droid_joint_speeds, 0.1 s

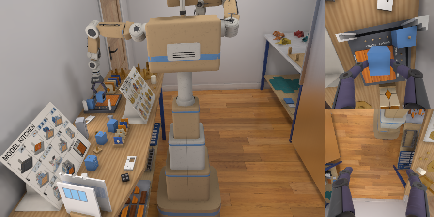R joints 115 10 -101 90 -84 25 79, 392 -120 398, 0 0 -100, 0 100 0, 126, tips 0 -74 146, 0 74 147. L joints -39 103 -35 88 -15 11 0, 136 643 121, 0 0 -100, 13 99 0, 41, tips 0 29 145, 0 -29 146. Torso joints 752. Base. Camera -1609 -23 959, 87 10 -49, 8 -99 -7

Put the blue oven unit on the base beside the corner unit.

[0.01, -0.01, 0.00, -0.02, -0.01, 0.01, -0.01, 0.00, 0.000, 0.000, 0.000, 0.000, 0.000, 0.000, 0.96, -1.13, 1.09, -0.91, -2.16, -0.25, -1.31, 0.79, 0.000, 0.000, 0.000, 0.000, 0.000, 0.000, -0.006, 0.000, 0.000, 0.00]
